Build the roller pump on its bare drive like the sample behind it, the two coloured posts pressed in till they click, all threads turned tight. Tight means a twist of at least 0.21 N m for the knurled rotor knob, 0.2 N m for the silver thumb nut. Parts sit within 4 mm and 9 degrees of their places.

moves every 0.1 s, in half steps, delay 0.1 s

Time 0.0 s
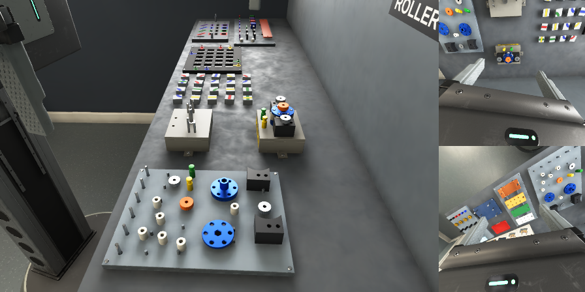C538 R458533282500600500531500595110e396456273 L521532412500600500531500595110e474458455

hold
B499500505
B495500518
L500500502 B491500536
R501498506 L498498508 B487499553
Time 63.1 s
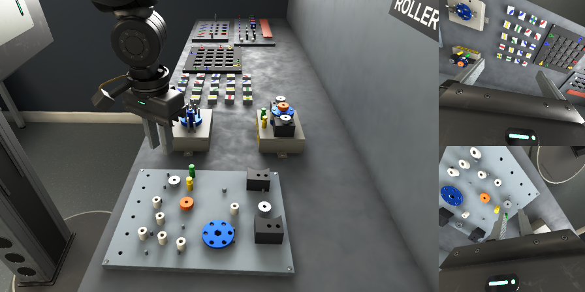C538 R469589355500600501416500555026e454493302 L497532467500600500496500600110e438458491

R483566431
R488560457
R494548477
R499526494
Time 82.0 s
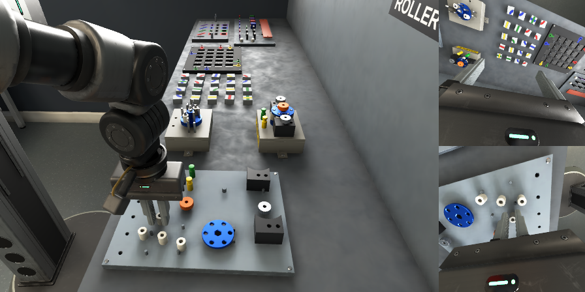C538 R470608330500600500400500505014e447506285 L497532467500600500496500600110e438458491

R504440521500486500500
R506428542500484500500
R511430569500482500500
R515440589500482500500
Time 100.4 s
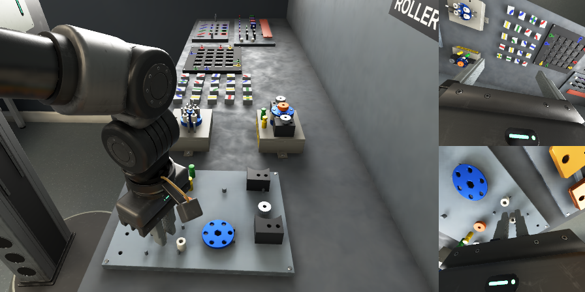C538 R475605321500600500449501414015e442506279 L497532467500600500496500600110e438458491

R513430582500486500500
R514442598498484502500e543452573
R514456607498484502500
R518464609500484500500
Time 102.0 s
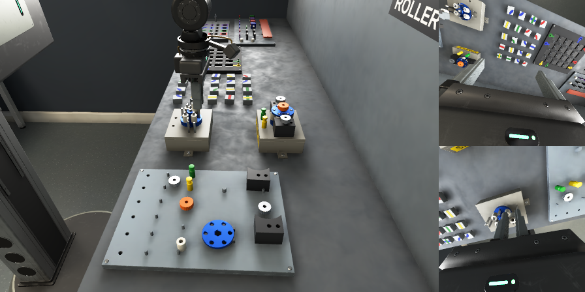C538 R486586401499600500490500401015e462494349 L497532467500600500496500600110e438458491

R504514523
hold
hold
hold
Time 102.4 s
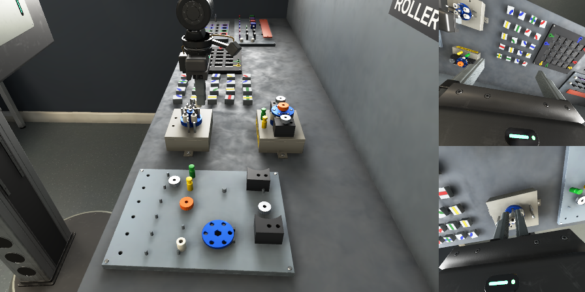C538 R487589408500600500495500400015e462496356 L497532467500600500496500600110e438458491

hold
R500510500
R500522500
R500532500
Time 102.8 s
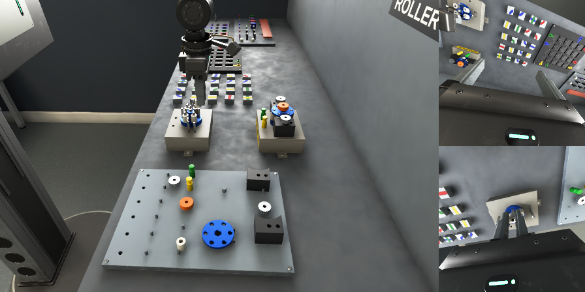C538 R487589408500600500495500400015e462496356 L497532467500600500496500600110e438458491

R500532500
R500530500
R498526500
R500516500
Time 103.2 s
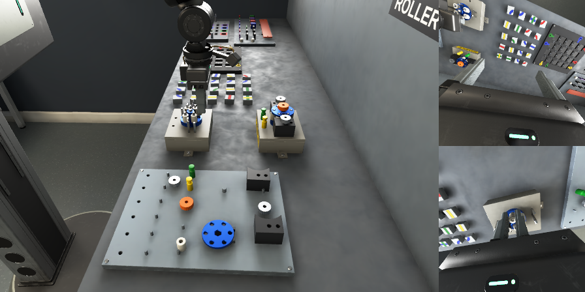C538 R487595408500600500495500400015e463501357 L497532467500600500496500600110e438458491

hold
hold
hold
hold
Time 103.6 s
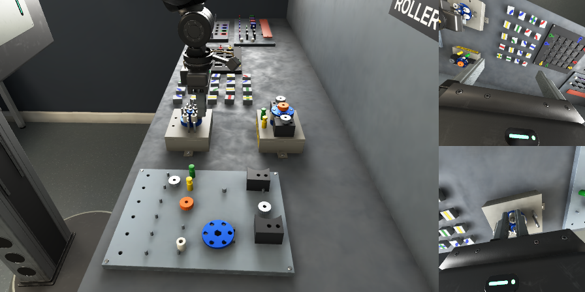C538 R487597408500600500495500400015e463502357 L497532467500600500496500600110e438458491

hold
hold
R500500500500498500510
R500500500500498500505
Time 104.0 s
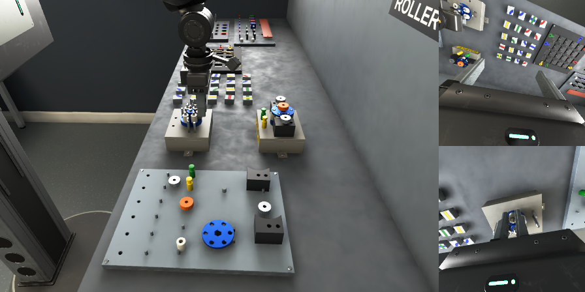C538 R487597408500600500495500400015e463502357 L497532467500600500496500600110e438458491

hold
hold
hold
hold
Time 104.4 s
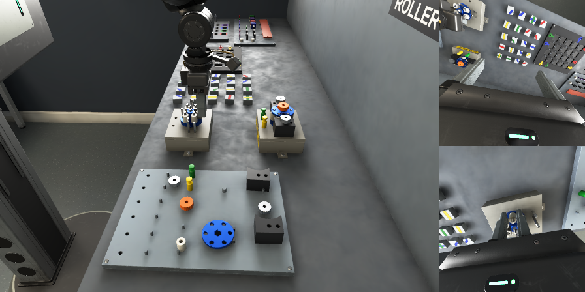C538 R487597408500600500496500400020e463502357 L497532467500600500496500600110e438458491

hold
hold
hold
hold
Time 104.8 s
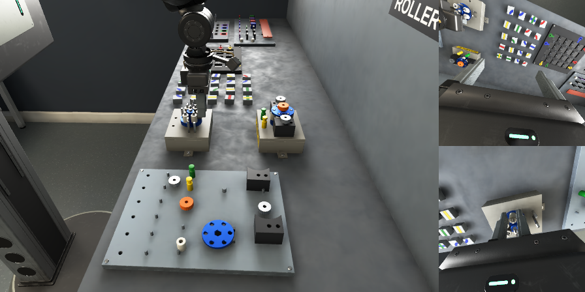C538 R487597408500600500496500400020e463502357 L497532467500600500496500600110e438458491

hold
R498480500
R498458498
R499428496
R499414485
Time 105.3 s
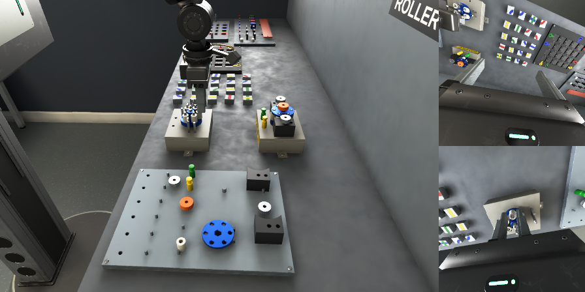C538 R487592408500600500496500400020e463500357 L497532467500600500496500600110e438458491

R495430450
R491460409500500500506e497460408
R490486382e498476385
R489496376e494484385
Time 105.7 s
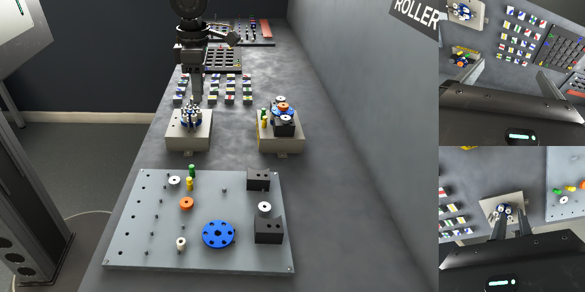C538 R486580396501600500496500400026e462490347 L496532468500600500496500600110e438458491

R489500378e489492388
R489502380500500502500e483494389
R488504382e478500394
R489508380e471502395
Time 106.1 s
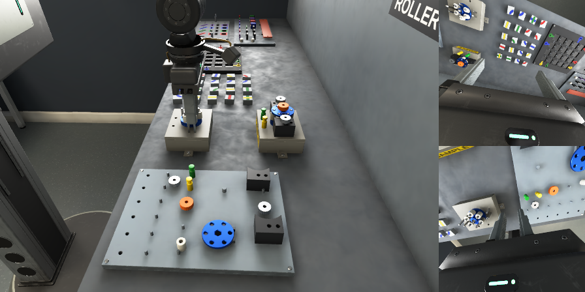C538 R484581373500600500496500400026e460488324 L497532467500600500496500600110e438458491

R489514380e468506400
R488520382e466510404
R488526384e463516407
R489532386e461520415
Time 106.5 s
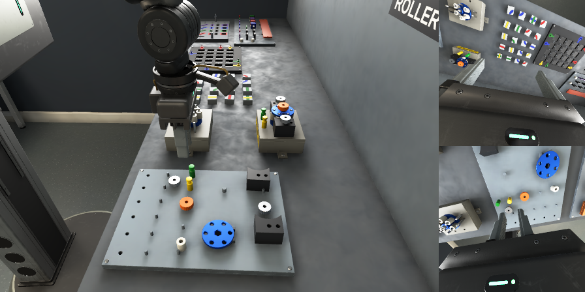C538 R482583352500600500496500400026e454489304 L497532467500600500496500600110e438458491

R491540390
R492548395
R492562405
R493570421e476562446
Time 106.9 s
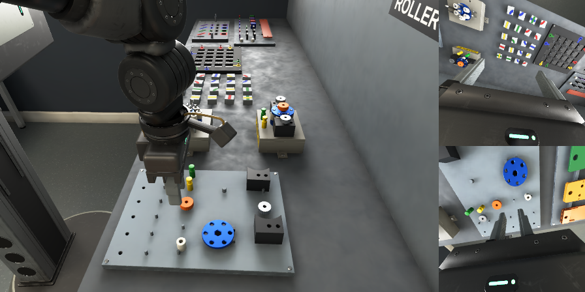C538 R480592328500600500496500400026e446494287 L497532467500600500496500600110e438458491

R493566450
R497552475
R500528492
hold
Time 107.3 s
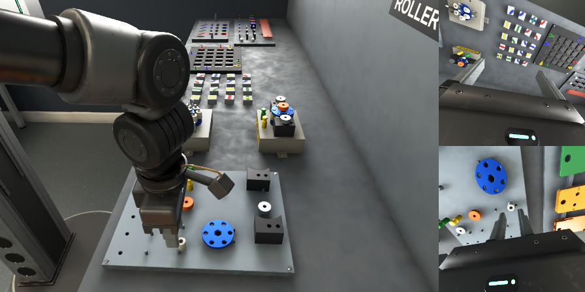C538 R479604319500600500496500400026e443504280 L497532467500600500496500600110e438458491

hold
hold
hold
R500510502
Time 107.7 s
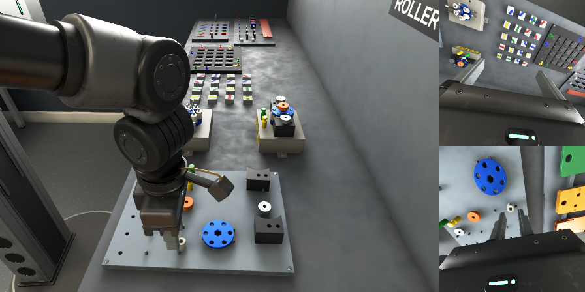C538 R479604318500600500496500400026e443505280 L496532467500600500496500600110e438458491

R500518502
R500522502
R500520500
R500514500
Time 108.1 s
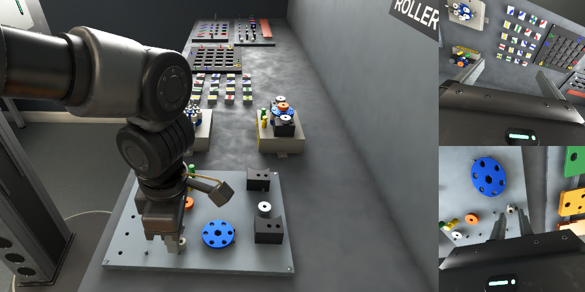C538 R479607319500600500496500400026e444506280 L497532467500600500496500600110e438458491

hold
hold
R500498502500500500474
hold
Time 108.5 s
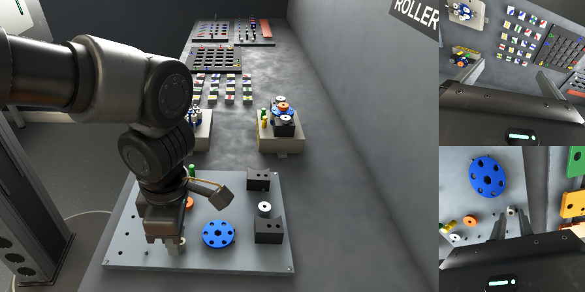C538 R479609319500600500496500400026e444508280 L497532467500600500496500600110e438458491

hold
hold
hold
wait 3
R500480500
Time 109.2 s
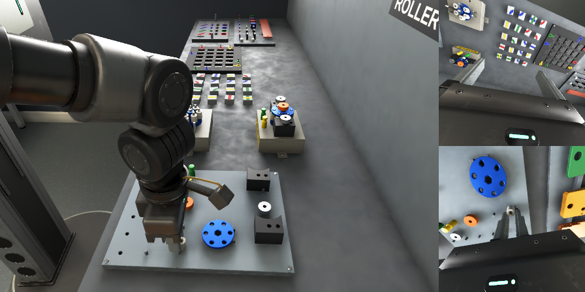C538 R479609319500600500496500400015e444508280 L497532467500600500496500600110e438458491

R499458506
R498436530
R495428556
R494430584
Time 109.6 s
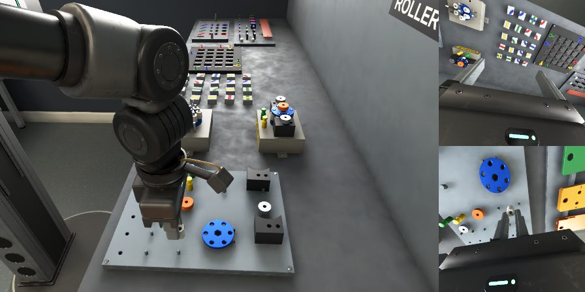C538 R479600322500600500496500400015e443504280 L497532467500600500496500600110e438458491

R491442600e533458559
R491454610e540464575
R491466612e541472581
R490474616
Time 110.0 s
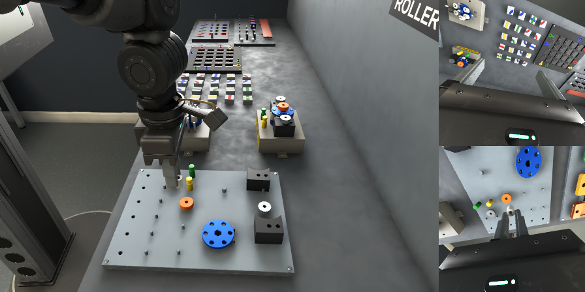C538 R478589342500600500496500400015e449496291 L497532467500600500496500600110e438458491

R490480616
R489488618
R491494619
R491498620
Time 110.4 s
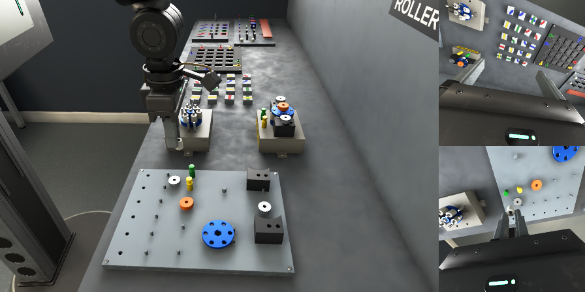C538 R475586364500600500496500400015e457493309 L497532467500600500496500600110e438458491

R491498619e523496604
R489500618
R490500616
R491502612
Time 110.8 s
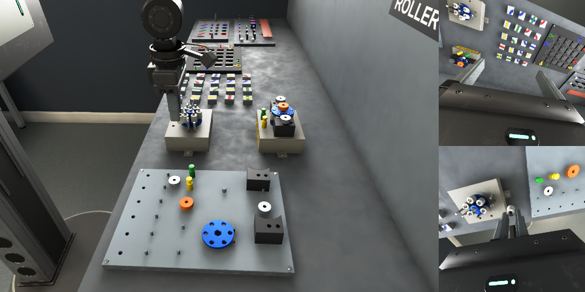C538 R474586388500600500496500400015e462493330 L497532467500600500496500600110e438458491

R490506604
R492512582
R496518554
R499514524
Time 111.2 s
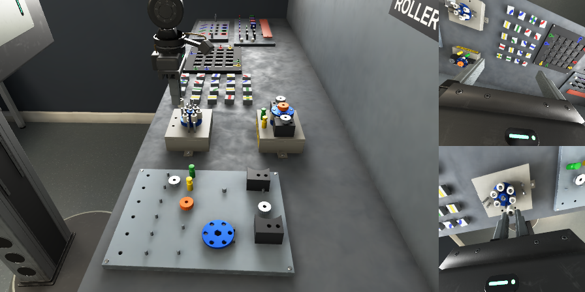C538 R472587407500600500496500400015e463495349 L497532467500600500496500600110e438458491

hold
hold
hold
hold
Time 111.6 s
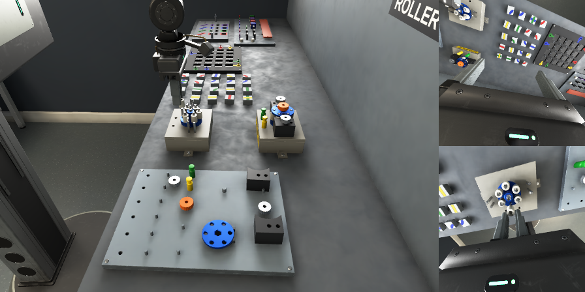C538 R472589408500600500496500400015e463497352 L497532467500600500496500600110e438458491

R498502500
R498506500
R498520500
R500534500
